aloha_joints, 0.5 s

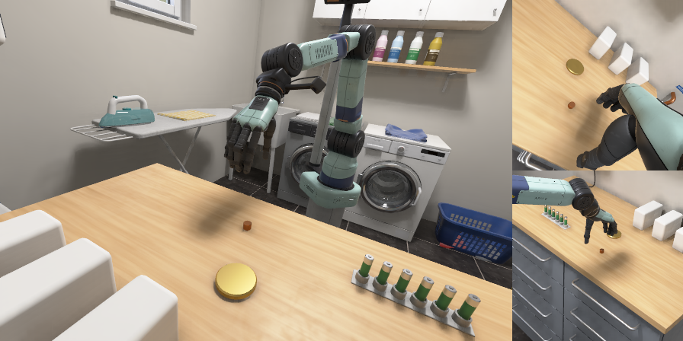R joints 60 22 0 82 15 41 -24, 364 -512 130, 0 1 -100, 71 -71 0, 88, tips 15 -4 124, 21 98 126, 4 99 125, -12 99 122, -28 99 105. Camera 840 -681 313, -87 31 -38, 29 95 11
[1.051, 0.387, -0.005, 1.438, 0.262, 0.711, -0.415, 0.91, 0.015, -0.004, 0.124, 0.021, 0.098, 0.126, 0.004, 0.099, 0.125, -0.012, 0.099, 0.122, -0.028, 0.099, 0.105]

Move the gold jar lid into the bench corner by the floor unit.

[0.712, 0.712, -0.272, 1.023, 0.026, 0.793, 0.253, 0.91, 0.015, -0.004, 0.124, 0.021, 0.098, 0.126, 0.004, 0.099, 0.125, -0.013, 0.099, 0.122, -0.028, 0.099, 0.106]
